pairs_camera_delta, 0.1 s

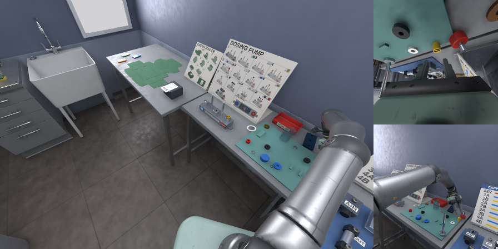R 711 181 731, 17 97 15, 96 -20 19, 36. Base. Camera 729, 0 -67 -74

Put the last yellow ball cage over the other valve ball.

position x=+7 y=+11 z=+6 rotation rx=+0.1 ry=+0.2 rz=-0.3 | base forward=+0 left=+0 turn_left=+0.0
